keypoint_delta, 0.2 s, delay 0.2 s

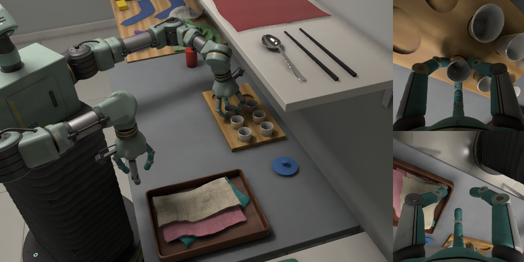R -223 785 749, 0 100 0, -17 0 99, 50, tips 0 -33 147, 29 16 146, -29 17 146. L 74 854 1113, 16 99 4, 95 -14 -27, 38, tips 0 27 147, 24 -13 147, -24 -14 146. Base. Camera 899, -4 65 76, 100 6 0

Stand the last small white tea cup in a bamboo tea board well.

R500500500501500496500500505t500500500i500500500m500500500 L500498500505500499496501501t500503500i503498500m497498500 B500500500
